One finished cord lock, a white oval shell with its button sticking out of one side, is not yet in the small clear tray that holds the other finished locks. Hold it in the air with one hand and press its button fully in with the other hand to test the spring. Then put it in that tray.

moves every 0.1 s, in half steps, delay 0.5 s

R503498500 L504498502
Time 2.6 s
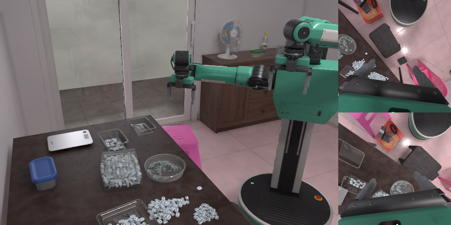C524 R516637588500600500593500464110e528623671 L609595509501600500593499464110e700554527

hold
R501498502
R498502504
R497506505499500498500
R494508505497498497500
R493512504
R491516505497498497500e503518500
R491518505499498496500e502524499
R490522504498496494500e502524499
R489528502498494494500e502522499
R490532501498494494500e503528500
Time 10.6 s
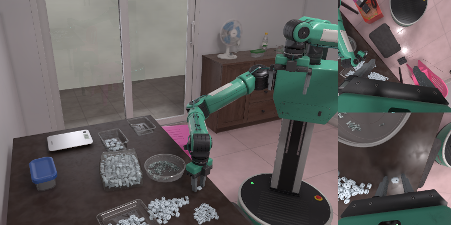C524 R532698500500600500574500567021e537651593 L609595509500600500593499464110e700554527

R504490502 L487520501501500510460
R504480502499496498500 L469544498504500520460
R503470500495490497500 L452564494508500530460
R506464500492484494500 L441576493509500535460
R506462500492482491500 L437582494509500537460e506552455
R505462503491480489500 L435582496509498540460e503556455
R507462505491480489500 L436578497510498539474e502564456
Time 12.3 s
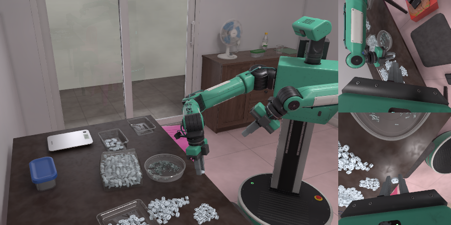C524 R534678503519597486545504589021e532645601 L569642505432571517565570471000e700593503

R508476515495488494500 L447538506505498527500
R508482512497492497500 L460524509
R505488509 L471518507501498507500
R504492505 L486506505
hold
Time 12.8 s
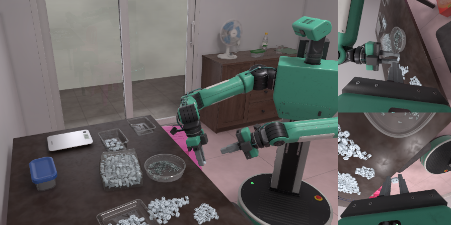C524 R536670506530594483529508595021e530644605 L550660505412543521539589478000e691627504

R503496500
hold
hold
hold
L504494502
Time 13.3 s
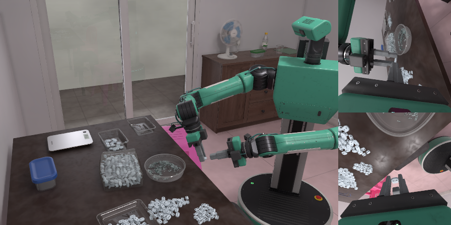C524 R536668508532593483526508596021e530644606 L543664507409536521532592480000e685637508

L505494503
hold
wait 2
L493504504
L481512506
L478512508
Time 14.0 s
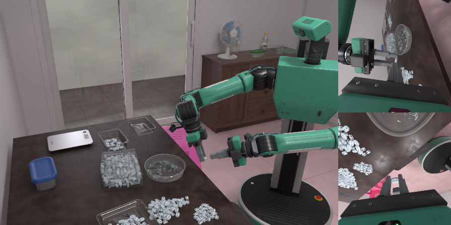C524 R536668508532593483526508596021e530644606 L543664507409536521532592480000e686636508

L484508506
L487506506
L488504505
R506496500
hold
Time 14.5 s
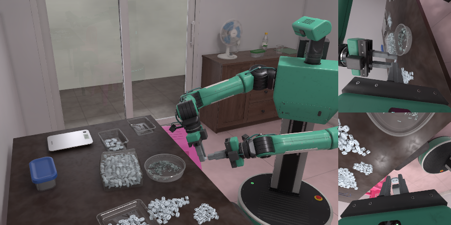C524 R536668508532593483526508596021e530644606 L539666507409536521532593480000e682638511

hold
R507496499 L511494504e505496496
R500496503 L524488500e521492484
R480496517500496503500 L544480493e539484469
R457498535501496507500 L559474488e554482461
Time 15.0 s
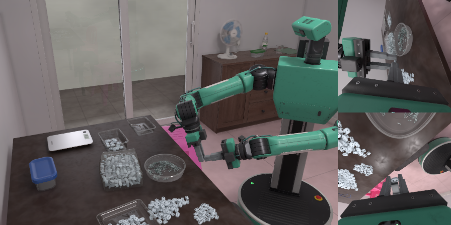C524 R535668508531594483526508596021e530644606 L537667508409536521532592480000e679640513

R436498551502494511500 L563472487e558484463
R421498561502492514500 L559474488e553486470
R413500565502492517500 L552478489e547484475
R413500565502492517500 L546480492e538488480
R416500565503492516500 L537484494e531496486
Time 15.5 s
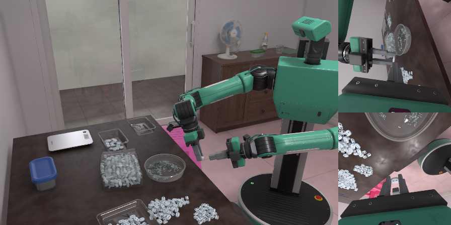C524 R531668512530594484524509597021e529643609 L545664506409536521532592480000e688635506

R413500565503492516500 L530486495e523496490
R413502565502492517500 L520490499501502502500e512500495
R415500564503492519500 L513494499e506502498
R416500565505492517500 L508496501e500506500
R416502565503490516500 Le498506501
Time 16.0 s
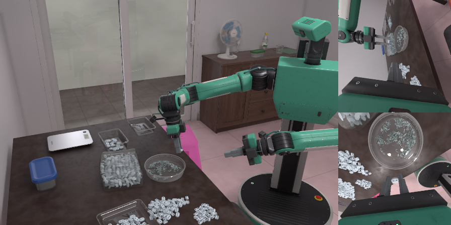C524 R508668529518598487516510598021e525638622 L558659503409536521532592480000e701630499

R415502564502490517500
R413504565502492517500e498484528
R415504564502492517500
R416506565502492517500
R418510564503492516500
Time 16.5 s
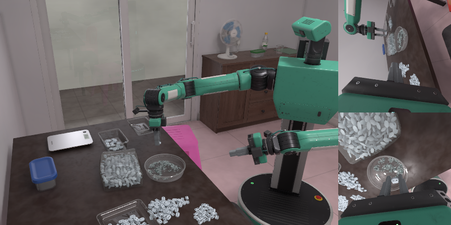C524 R484670546504600491506509599021e523635632 L561657502409535522531593480000e704629498

R415508564502492517500
R416510562502492517500
R416512562503492519500
R418518561503492519500
R421522561503492516500
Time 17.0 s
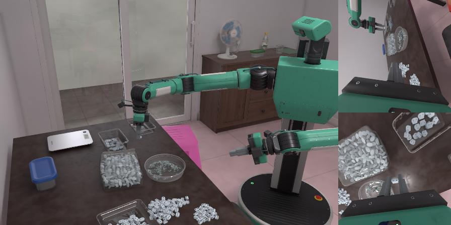C524 R460672563490599493497507600021e523632640 L561658502409536522531593480000e704629498

R436520551502494511500
R454516535501498507500
R476508518
R497500505500500503500
hold
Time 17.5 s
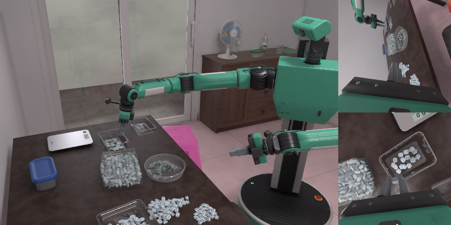C524 R437677580476597494488504599021e523632642 L561658502409536522531593480000e704629498

hold
hold
hold
R504496499
R506496498
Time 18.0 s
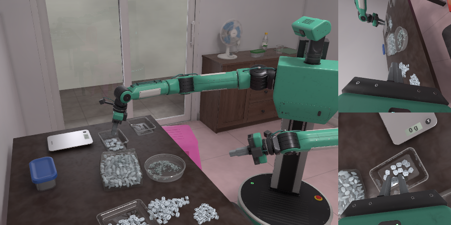C524 R430680585472596494487503599021e523632640 L561658502409536522531593480000e704629498

hold
R503498500
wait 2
R501512502
R500530503
R497546503
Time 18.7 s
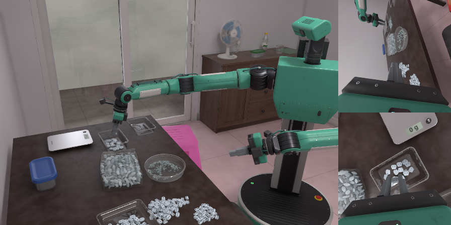C524 R430680584472596494487503599021e523632640 L561658502409536522531593480000e704629498

R495552504
R497544503
R500530500
R500516500
R501508502
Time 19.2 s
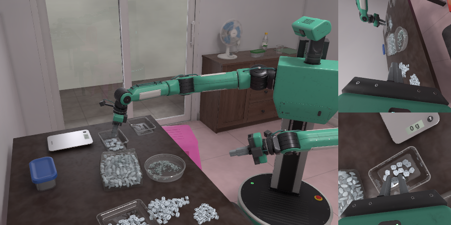C524 R430685584473596494487503599021e523634639 L561658502409536522531593480000e704629498

hold
hold
hold
hold
hold
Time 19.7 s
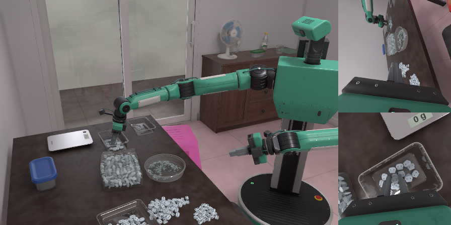C524 R428695584473596494487503599021e524638636 L561658502409536522531593480000e704629498

R504496502
hold
R504496505
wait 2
R503496500500500500510 L503496500500500500528
R503496500500500500507
hold
L503498503
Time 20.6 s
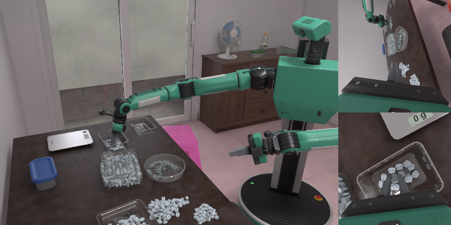C524 R428695585473596494487503599021e524638636 L561658502409536522531593480000e704629498

hold
R507486502
R508470503
R511446504
R514424504e495472512
R515406502e496464514
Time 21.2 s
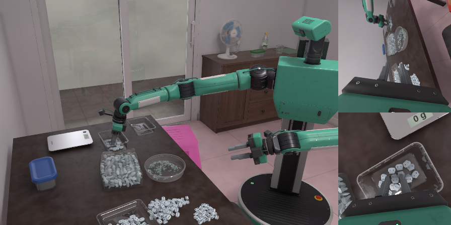C524 R428695584473596494487503599028e524638636 L561657502409536522532593480028e704629498

R517400504
R514412504
R513434502
R507462502
hold
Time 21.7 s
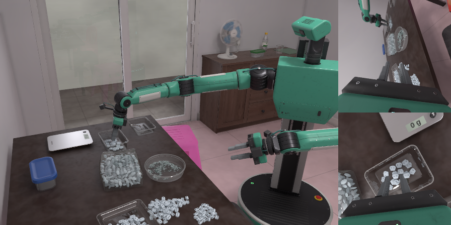C524 R430682585472596494487503599028e523631641 L561657502409536522532593480028e704629498

hold
hold
hold
hold
hold
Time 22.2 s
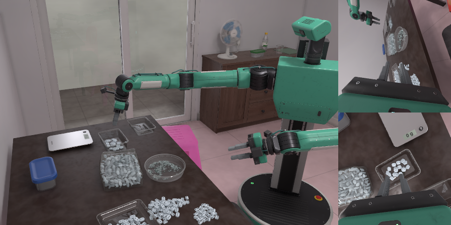C524 R432665586473596494487503599028e523627643 L561657502409536522532593480028e704629498

hold
hold
R504496502
hold
hold
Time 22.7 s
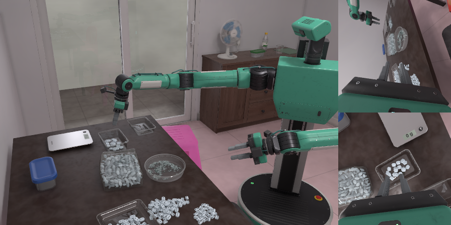C524 R432666585473596494487503599028e523627643 L561657502409536522532593480028e704629498

hold
hold
hold
hold
hold
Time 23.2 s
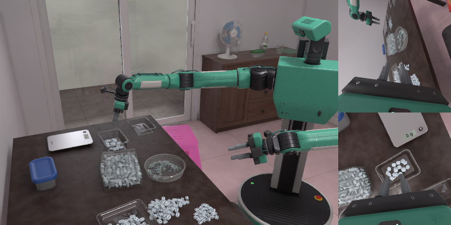C524 R432666585473596494487503599028e523627643 L561657502409536522532593480028e704629498

done
